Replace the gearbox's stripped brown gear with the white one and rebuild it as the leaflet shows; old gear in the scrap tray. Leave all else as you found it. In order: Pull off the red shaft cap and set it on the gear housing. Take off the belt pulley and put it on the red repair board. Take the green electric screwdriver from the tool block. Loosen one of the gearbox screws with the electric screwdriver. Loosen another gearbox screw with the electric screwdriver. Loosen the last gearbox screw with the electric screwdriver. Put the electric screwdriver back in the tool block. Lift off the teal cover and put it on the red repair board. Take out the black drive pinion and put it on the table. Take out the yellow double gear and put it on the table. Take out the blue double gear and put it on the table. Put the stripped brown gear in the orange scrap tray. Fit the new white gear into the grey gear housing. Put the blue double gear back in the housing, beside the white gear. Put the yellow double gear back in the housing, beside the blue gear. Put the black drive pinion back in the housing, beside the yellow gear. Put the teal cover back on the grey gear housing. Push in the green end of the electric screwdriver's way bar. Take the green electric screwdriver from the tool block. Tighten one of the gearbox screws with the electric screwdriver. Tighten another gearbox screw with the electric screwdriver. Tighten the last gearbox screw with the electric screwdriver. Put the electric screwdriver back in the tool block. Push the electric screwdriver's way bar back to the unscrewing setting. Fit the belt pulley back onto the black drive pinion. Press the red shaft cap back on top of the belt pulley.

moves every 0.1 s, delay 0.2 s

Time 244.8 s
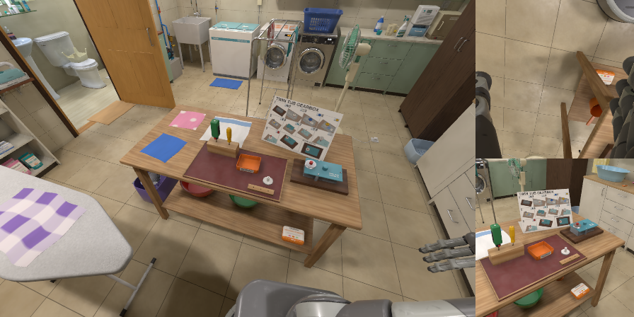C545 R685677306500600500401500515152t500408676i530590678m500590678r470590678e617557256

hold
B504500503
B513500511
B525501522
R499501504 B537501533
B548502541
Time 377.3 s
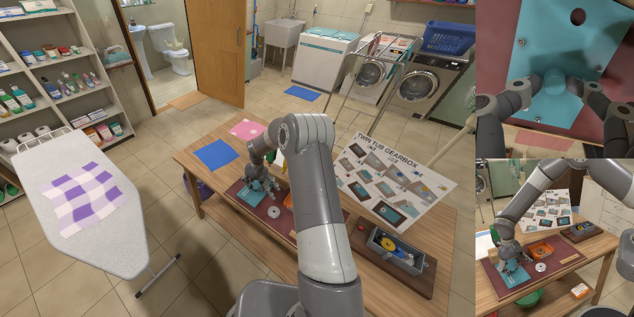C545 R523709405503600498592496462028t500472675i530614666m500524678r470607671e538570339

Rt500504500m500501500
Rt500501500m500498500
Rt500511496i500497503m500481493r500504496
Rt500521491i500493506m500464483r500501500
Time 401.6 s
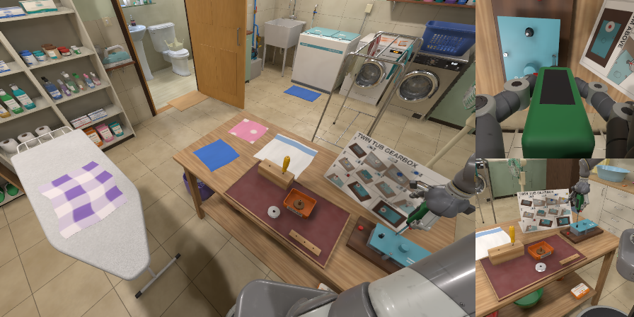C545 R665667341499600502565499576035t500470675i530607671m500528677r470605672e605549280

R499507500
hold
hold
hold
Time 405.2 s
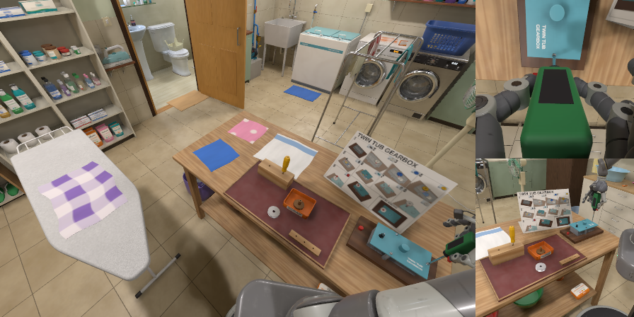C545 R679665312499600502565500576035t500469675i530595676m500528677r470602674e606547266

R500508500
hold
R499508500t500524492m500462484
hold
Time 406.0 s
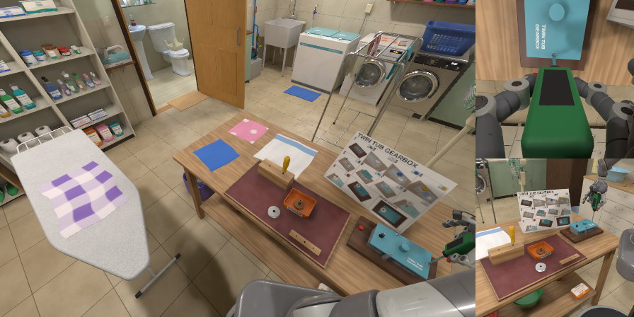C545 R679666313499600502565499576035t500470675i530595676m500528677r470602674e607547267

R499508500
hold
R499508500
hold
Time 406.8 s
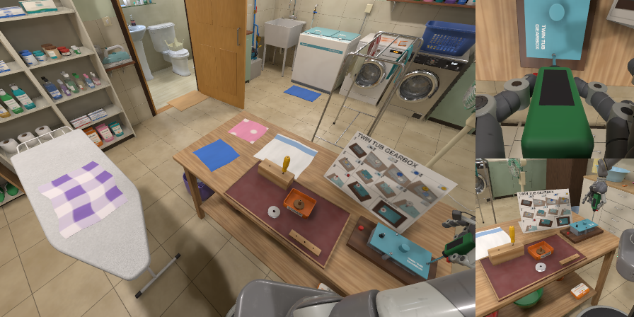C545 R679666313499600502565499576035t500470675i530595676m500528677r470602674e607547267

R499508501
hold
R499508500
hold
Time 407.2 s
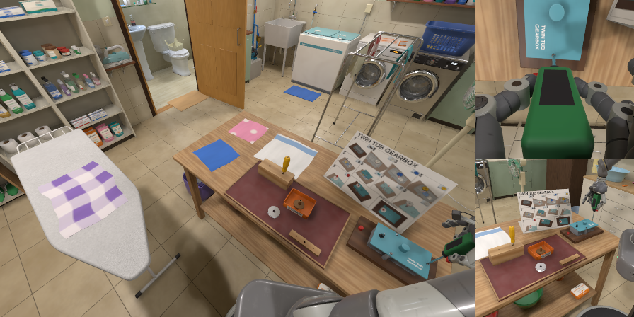C545 R679667313499600502565499576035t500470675i530595676m500528677r470602674e608548267

R499508500
hold
R499508500
hold
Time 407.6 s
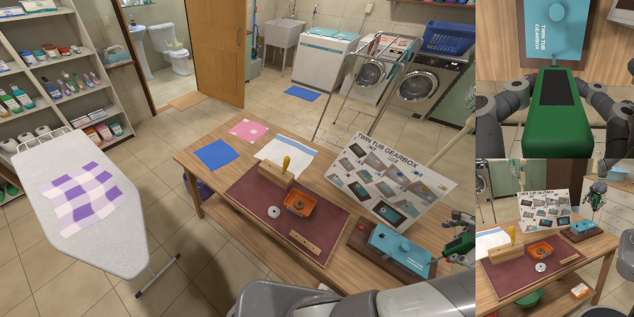C545 R679667313499600502565499576035t500470675i530595676m500528677r470602674e608548267

hold
hold
Rm500463484
hold
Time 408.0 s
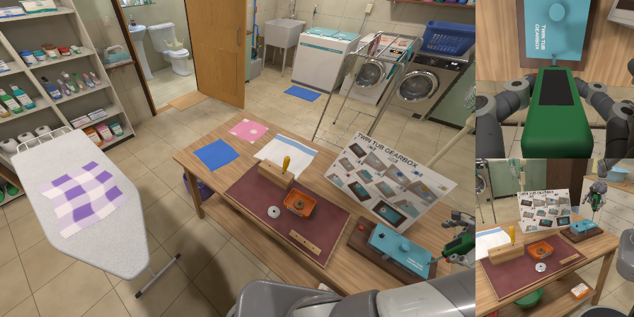C545 R679667313499600502564499577035t500470675i530595676m500528677r470602674e608548267

hold
hold
hold
hold
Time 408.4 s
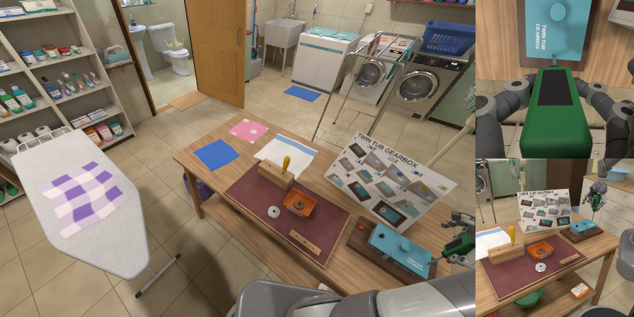C545 R679667313499600502563499578035t500470675i530595676m500528677r470602674e608548267

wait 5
R499507500500497500500e505503496
R499505500500493500500
R499498500500495501500
R499489500
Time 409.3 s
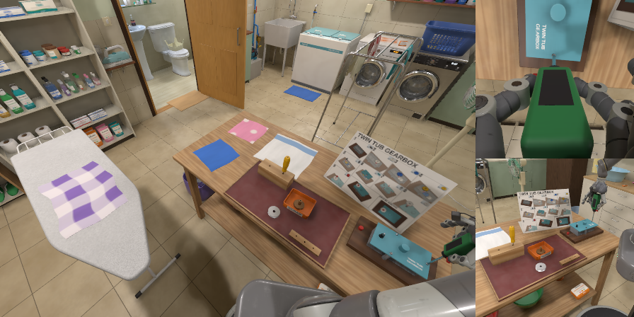C545 R679667313499600502561499579035t500470675i530595676m500528677r470602674e608548266

R499481501
R496476501500501500500
R489480503500502500500
R481486506500502500500m500464485
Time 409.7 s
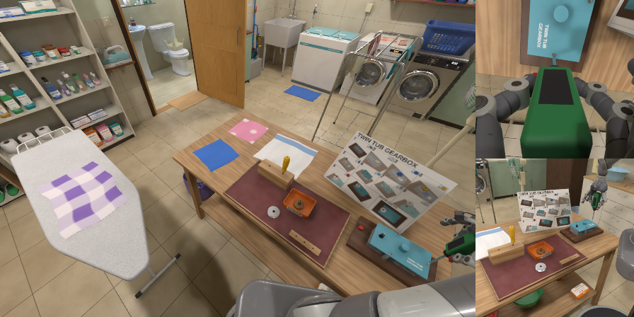C545 R678663313498600502557500582035t500469675i530595676m500528677r470602674e606547265

R467495510500503500500
R457501514500504500500
R454504515500505500500
R457505514500504500500
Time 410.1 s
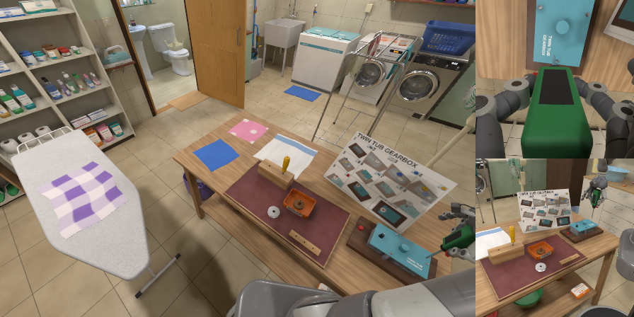C545 R670658315499600502560499580035t500470675i530595676m500528677r470602674e599541265

R467504510500503501500t500523492m500465485
R478502507500502501500
R489500503
hold
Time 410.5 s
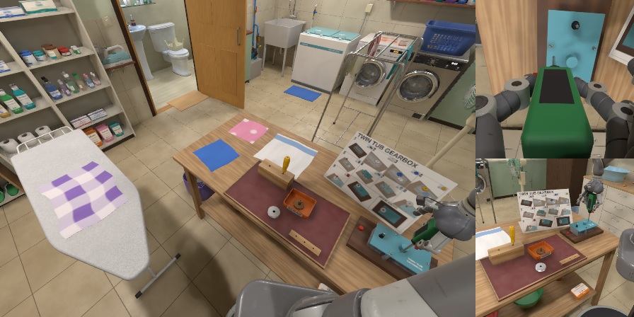C545 R652660321499600502565499576035t500470675i530595676m500528678r470602674e589535267

R500499500
hold
R500500500
R500505499
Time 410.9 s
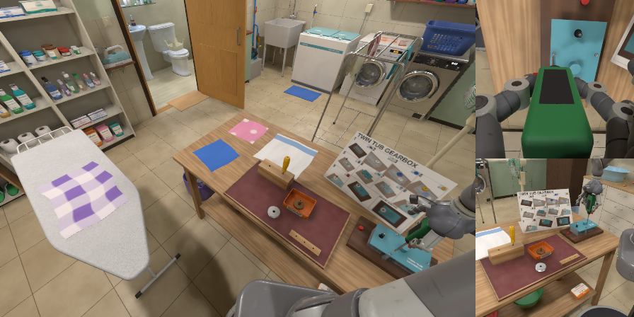C545 R649660321499600502566499576035t500470675i530595676m500528677r470602674e588535268

R500511499500500499500
R500512500e507504499
R500509500
R500507499
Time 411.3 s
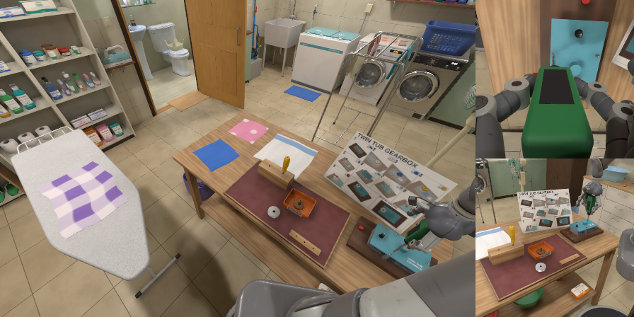C545 R649663321499600502566499575035t500470675i530595676m500528677r470602674e589536268

R499506500
R499506500
R500508500
R500508499
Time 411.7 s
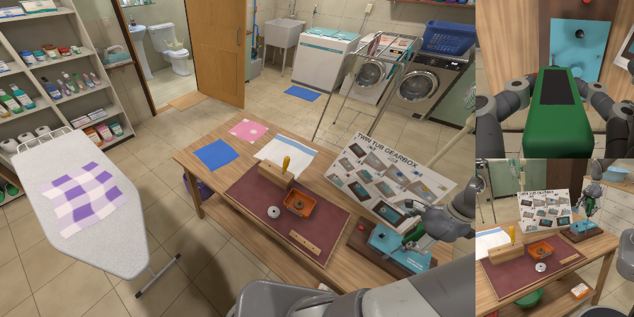C545 R649666322499600502565499576035t500470675i530595676m500528677r470602674e591537268

hold
R499508499t500523492m500463484
hold
hold
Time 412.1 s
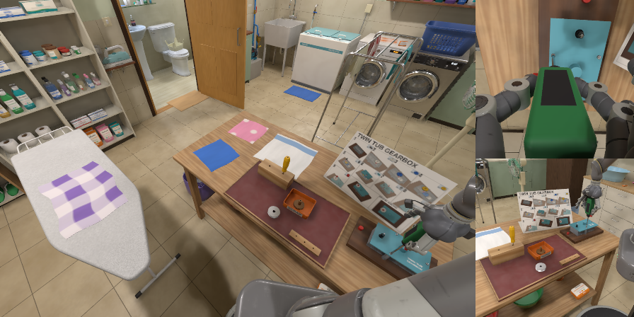C545 R650666322500600502565499576035t500470675i530595676m500528677r470602674e592537268

R499508500
hold
R500508499
R500508499
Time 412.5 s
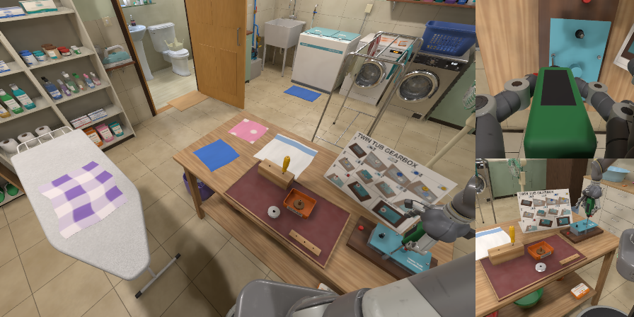C545 R650666322500600502565499576035t500470675i530595676m500528677r470602674e592537268

hold
R499508500
hold
R499508499
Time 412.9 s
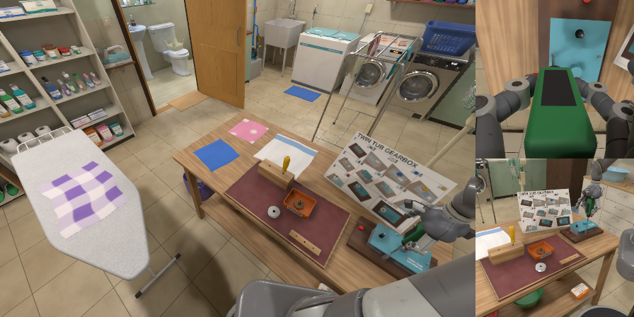C545 R650666322500600502565499576035t500470675i530595676m500528677r470602674e592537269

hold
R499508499
hold
hold
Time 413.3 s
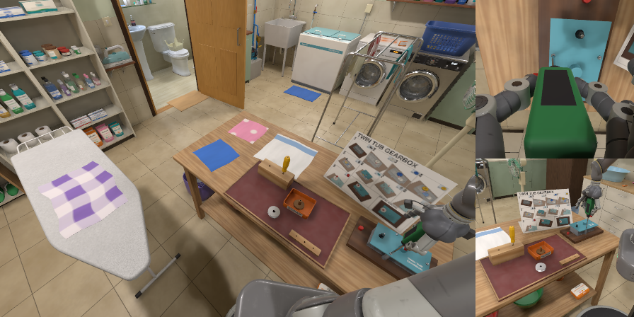C545 R650667322500600502565499576035t500470675i530595676m500528677r470602674e592537269

hold
R499508499
hold
hold
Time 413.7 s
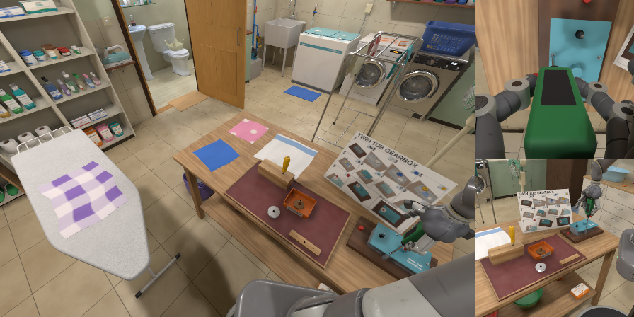C545 R650667322500600502565499576035t500470675i530595676m500528677r470602674e592537269

R500508500
hold
hold
hold
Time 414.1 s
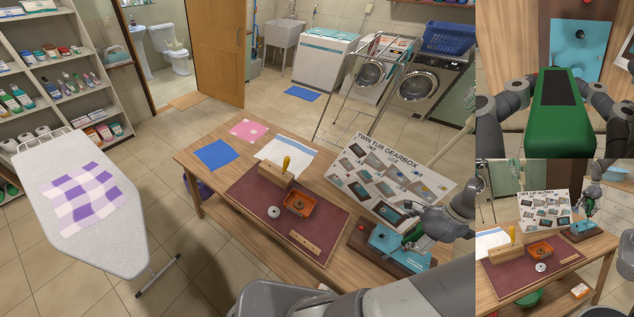C545 R650667322500600502565499576035t500470675i530595676m500528677r470602674e592537269

hold
hold
hold
R499507500t500525491m500462483
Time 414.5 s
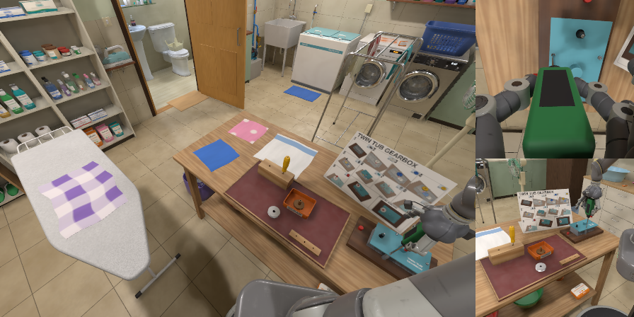C545 R650667322500600502564499576035t500470675i530595676m500528677r470602674e592537269

hold
hold
hold
Rm500461483
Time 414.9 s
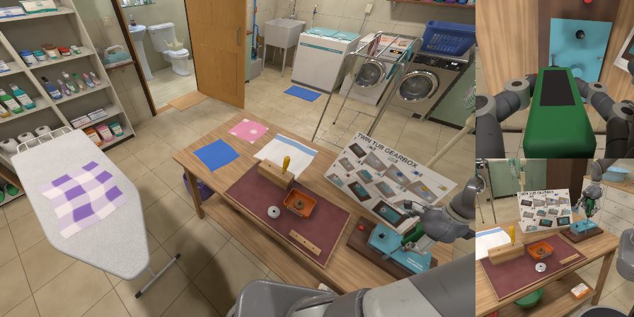C545 R650667322500600502565499576035t500470675i530595676m500528677r470602674e592537269

hold
hold
hold
R499507499500498501500
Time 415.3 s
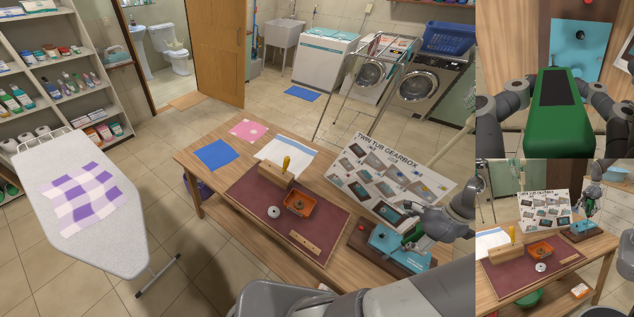C545 R650667322500600502564499577035t500470675i530595676m500528677r470602674e592537269

R499505499500494501500
R499498499500496500500
R499491500500499500500
R499484500
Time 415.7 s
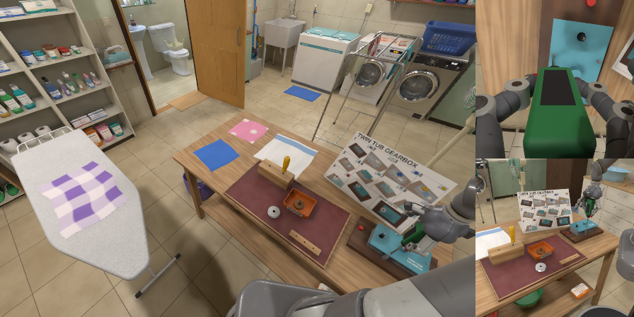C545 R649667321499600502559499581035t500470675i530595676m500528677r470602674e592537268

R500481500
R500489500
Rm500462483
R500499500
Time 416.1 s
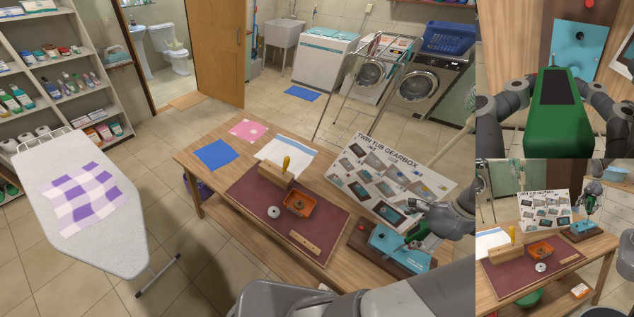C545 R649661321499600502559499581035t500470675i530595676m500528677r470602674e589535267

hold
hold
hold
R493499506
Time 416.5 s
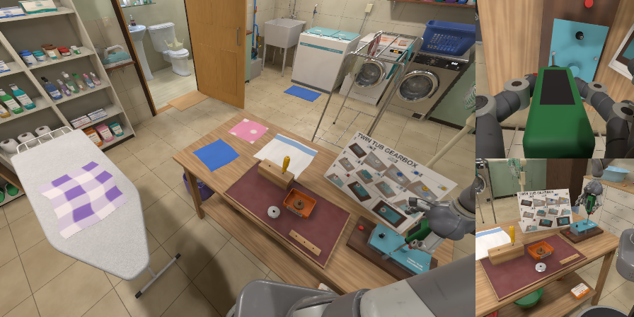C545 R649661321499600502559499581035t500470675i530595676m500528677r470602674e589535267

R484498514
R474498523
R468497529500501500500
R464496533
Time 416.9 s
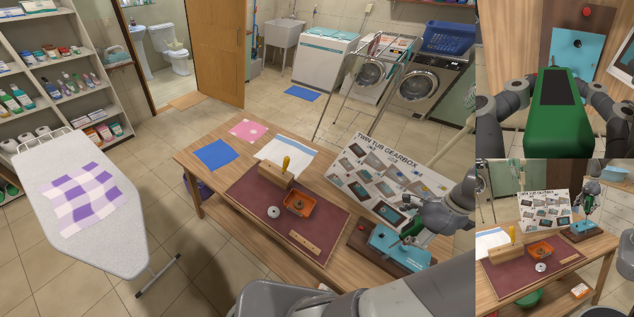C545 R644661325499600502559499581035t500470675i530595676m500528677r470602674e587535268

R462496534500501500500
R460497536500501500500e492498511
R461496536500501500500
R461496535
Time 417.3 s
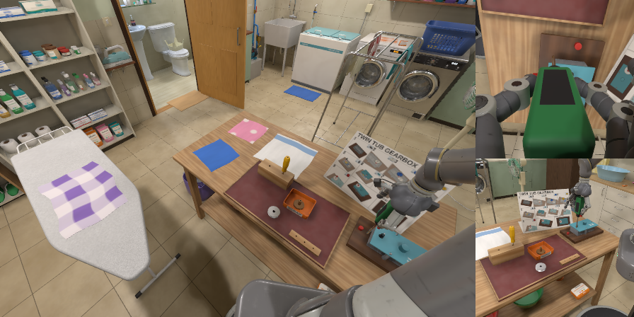C545 R628660340499600502560499580035t500470675i530595676m500528677r470602674e582533273

R461496535500501500500
R460497536
R460497536501501500500t500524491m500463484
R461496535
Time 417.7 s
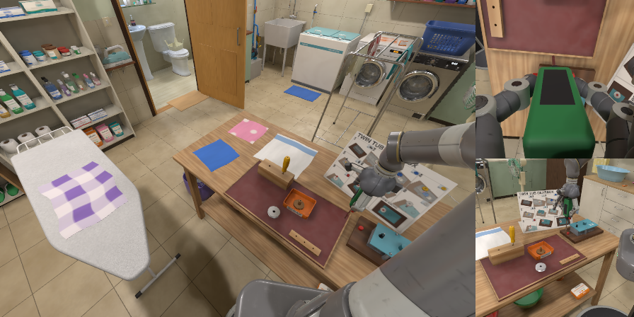C545 R613659353499600501561499579035t500470675i530595676m500528677r470602674e579533279

R461496535501501501500
R461496536
R461497536500501500500e499508522
R460497535500501500500e499510523
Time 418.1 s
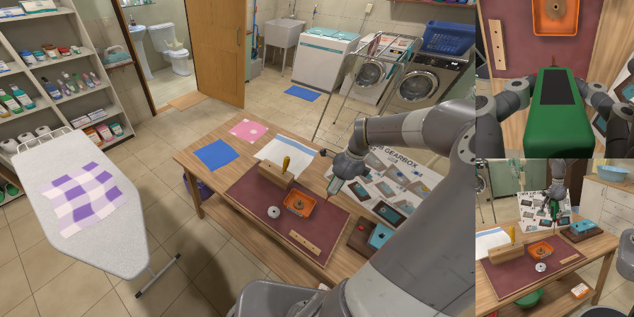C545 R593658371499600502563499578035t500470675i530595676m500528677r470602674e576535287

R461496535
R461496536501501500500
R460496536
R460497535
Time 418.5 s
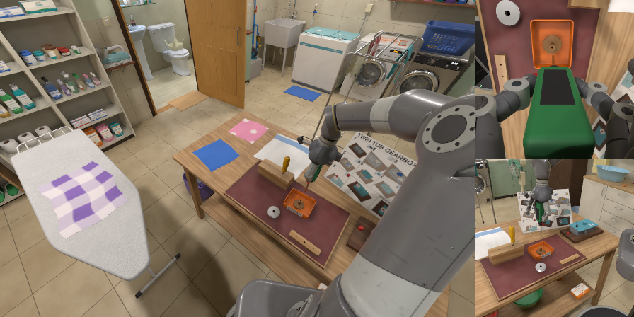C545 R576656387499600501564499577035t500470675i530595676m500528677r470602674e575538298

R462497536501501500500
R465499538
R468502541501501500500
R473505544
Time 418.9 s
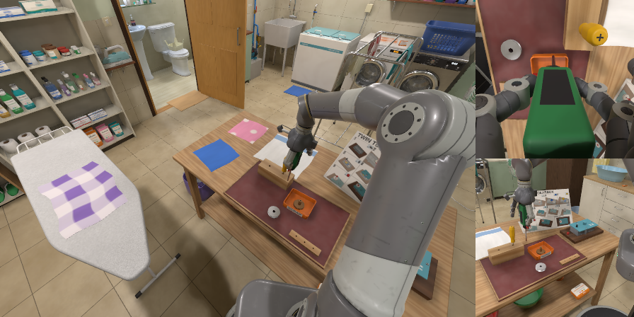C545 R558655403499600502565499576035t500470675i530595676m500528677r470602674e570544310

R478508546501501500500e491533538
R483510545
R488511541501501500500
R492509532
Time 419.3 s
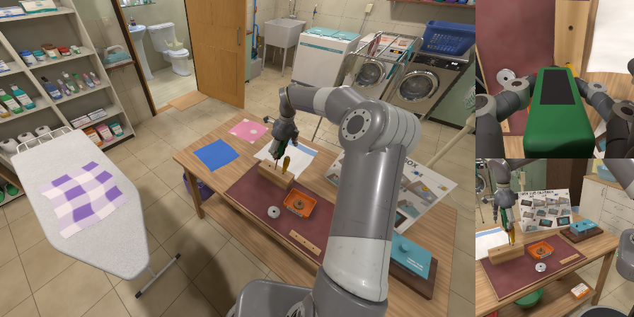C545 R547658422499600502566499575035t500470675i530595676m500528677r470602674e565557326

R495505522
R498501511
hold
hold
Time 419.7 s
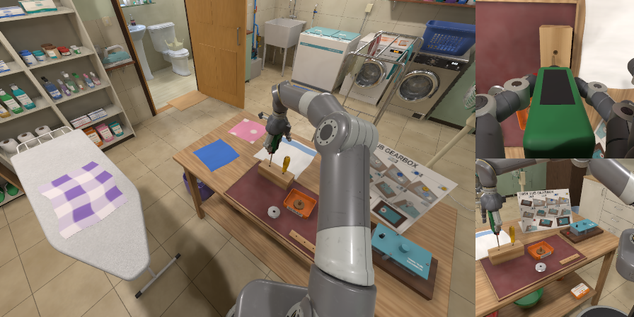C545 R543662435499600502567499574035t500470675i530595676m500528677r470602674e560570338

hold
hold
R500499500
R500502500
R500507500
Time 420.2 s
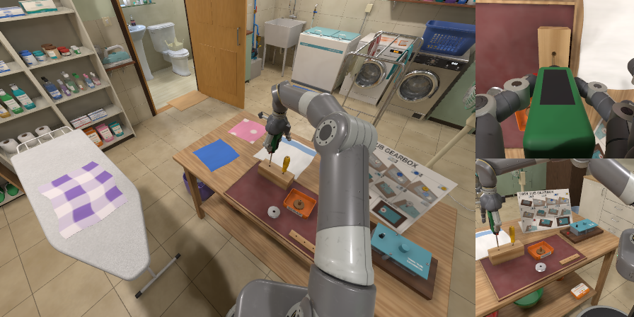C545 R543662435500600502567499574035t500470675i530595676m500528677r470602674e560571338

R500510500500500499500
R500510499
R500512499
R501515500
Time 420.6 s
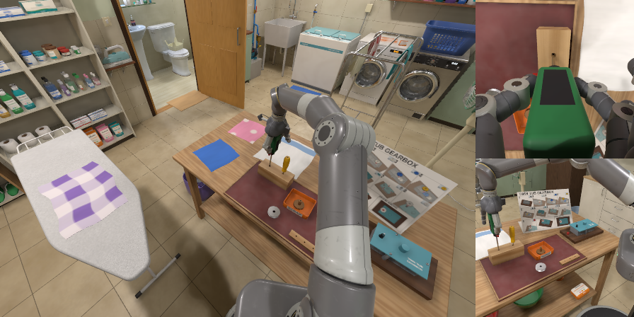C545 R543666435500600502567498574035t500470675i530595676m500528677r470602674e559572339

R501519500
R500522500
R499522499
R500520499
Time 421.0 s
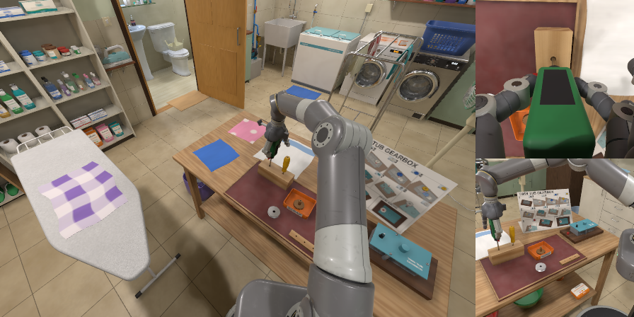C545 R543674435500600502567498574035t500470675i530595676m500528677r470602674e560574340

R500515500
R500507500
R500503500
R500501499
